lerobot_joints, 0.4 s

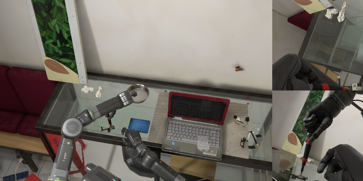R joints 46 31 -61 110 2 -22 72, 498 61 46, 38 72 -57, 62 26 74, 6, tips 17 32 106, 18 62 107, 7 44 75, -10 40 66, -21 39 60. L joints 112 5 -115 55 87 -110 95, 560 153 127, -27 16 -95, -47 -88 -1, 3, tips 15 -34 124, 16 -60 126, 6 -44 65, -10 -42 58, -21 -41 53. Torso joints 372. Camera -336 -265 1422, 64 18 -75, 21 -98 -5
{"right_j1.pos": 46.0, "right_j2.pos": 31.3, "right_j3.pos": -61.4, "right_j4.pos": 109.8, "right_j5.pos": 2.2, "right_j6.pos": -22.1, "right_j7.pos": 71.6, "right_grip.pos": 6, "right_thumb_x.pos": 17.3, "right_thumb_y.pos": 31.7, "right_thumb_z.pos": 106.4, "right_index_x.pos": 18.1, "right_index_y.pos": 62.1, "right_index_z.pos": 107.4, "right_middle_x.pos": 6.5, "right_middle_y.pos": 43.6, "right_middle_z.pos": 74.6, "right_ring_x.pos": -9.6, "right_ring_y.pos": 40.5, "right_ring_z.pos": 65.8, "right_little_x.pos": -21.5, "right_little_y.pos": 39.0, "right_little_z.pos": 59.6, "left_j1.pos": 112.2, "left_j2.pos": 5.1, "left_j3.pos": -114.5, "left_j4.pos": 54.8, "left_j5.pos": 86.8, "left_j6.pos": -110.4, "left_j7.pos": 94.5, "left_grip.pos": 3, "left_thumb_x.pos": 15.1, "left_thumb_y.pos": -33.6, "left_thumb_z.pos": 124.3, "left_index_x.pos": 16.0, "left_index_y.pos": -59.6, "left_index_z.pos": 125.6, "left_middle_x.pos": 6.5, "left_middle_y.pos": -44.2, "left_middle_z.pos": 64.7, "left_ring_x.pos": -9.8, "left_ring_y.pos": -41.9, "left_ring_z.pos": 57.9, "left_little_x.pos": -21.4, "left_little_y.pos": -41.3, "left_little_z.pos": 52.7, "t1.pos": 372.3}

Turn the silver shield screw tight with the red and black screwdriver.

{"right_j1.pos": 46.0, "right_j2.pos": 31.3, "right_j3.pos": -61.4, "right_j4.pos": 109.7, "right_j5.pos": 2.2, "right_j6.pos": -22.1, "right_j7.pos": 71.6, "right_grip.pos": 6, "right_thumb_x.pos": 17.3, "right_thumb_y.pos": 31.5, "right_thumb_z.pos": 106.4, "right_index_x.pos": 18.1, "right_index_y.pos": 62.2, "right_index_z.pos": 107.4, "right_middle_x.pos": 6.5, "right_middle_y.pos": 43.6, "right_middle_z.pos": 74.7, "right_ring_x.pos": -9.6, "right_ring_y.pos": 40.5, "right_ring_z.pos": 65.9, "right_little_x.pos": -20.8, "right_little_y.pos": 39.0, "right_little_z.pos": 58.8, "left_j1.pos": 112.0, "left_j2.pos": 5.1, "left_j3.pos": -114.5, "left_j4.pos": 55.0, "left_j5.pos": 86.7, "left_j6.pos": -110.2, "left_j7.pos": 94.8, "left_grip.pos": 0, "left_thumb_x.pos": 15.9, "left_thumb_y.pos": -39.2, "left_thumb_z.pos": 122.6, "left_index_x.pos": 16.8, "left_index_y.pos": -53.3, "left_index_z.pos": 123.5, "left_middle_x.pos": 6.4, "left_middle_y.pos": -44.3, "left_middle_z.pos": 64.9, "left_ring_x.pos": -9.9, "left_ring_y.pos": -41.8, "left_ring_z.pos": 57.7, "left_little_x.pos": -21.1, "left_little_y.pos": -41.3, "left_little_z.pos": 52.9, "t1.pos": 372.3}
